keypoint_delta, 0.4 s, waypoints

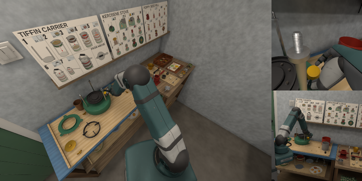R -265 667 562, -60 80 2, 2 -1 100, 29, tips 15 16 124, 15 78 125, 6 43 74. Base. Camera 773, 0 75 66, 100 0 0

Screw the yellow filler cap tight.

R457479511598540478562539481t500500500i500501500m500500500 B500500500
